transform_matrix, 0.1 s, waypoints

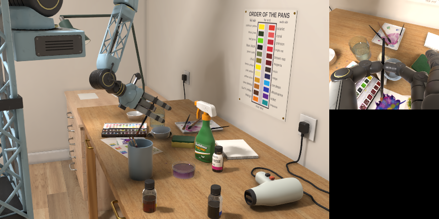R 562 131 132, 83 4 -56, 4 -100 0, 0, tips 0 -15 158, 30 102 172, 0 8 160, -30 103 172. Base. Camera -241 -1180 566, 53 80 -27, 83 -55 1
matrix: 0.556 0.040 0.830 0.562 0.019 -0.999 0.036 0.131 0.831 -0.004 -0.557 0.132; gripper: 0.000; thumb: 0.000 -0.015 0.158; index: 0.030 0.102 0.172; middle: 0.000 0.008 0.160; ring: -0.030 0.103 0.172
base: 0.000 0.000 0.000

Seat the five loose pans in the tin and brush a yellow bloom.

matrix: 0.554 0.033 0.832 0.562 0.015 -0.999 0.029 0.131 0.832 -0.003 -0.554 0.133; thumb: 0.000 -0.013 0.157; middle: 0.000 0.004 0.158; ring: -0.030 0.104 0.172
base: 0.001 0.000 0.000
